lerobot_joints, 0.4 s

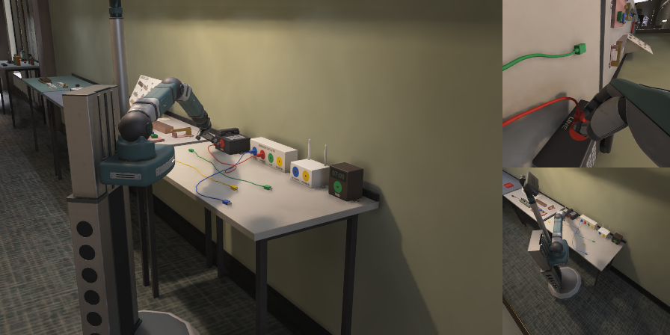R joints -86 68 56 5 -66, 146 802 53, 58 42 -70, -68 73 -13, 5, tips 16 33 124, 15 62 125, 7 45 63. Torso joints 659. Base. Camera 775 -1651 683, -17 94 -29, 98 18 0
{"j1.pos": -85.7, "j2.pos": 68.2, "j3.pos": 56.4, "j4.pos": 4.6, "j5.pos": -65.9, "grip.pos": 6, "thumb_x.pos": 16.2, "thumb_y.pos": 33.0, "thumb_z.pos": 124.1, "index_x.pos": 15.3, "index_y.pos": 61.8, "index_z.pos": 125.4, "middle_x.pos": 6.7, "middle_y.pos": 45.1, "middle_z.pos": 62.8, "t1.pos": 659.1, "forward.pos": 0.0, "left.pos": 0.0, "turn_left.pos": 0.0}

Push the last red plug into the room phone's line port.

{"j1.pos": -85.5, "j2.pos": 68.6, "j3.pos": 55.6, "j4.pos": 4.9, "j5.pos": -66.0, "grip.pos": 0, "thumb_x.pos": 16.6, "thumb_y.pos": 42.0, "thumb_z.pos": 121.6, "index_x.pos": 16.9, "index_y.pos": 51.9, "index_z.pos": 122.3, "middle_x.pos": 6.7, "middle_y.pos": 44.8, "middle_z.pos": 62.8, "t1.pos": 659.2, "forward.pos": -0.1, "left.pos": 0.0, "turn_left.pos": 0.0}
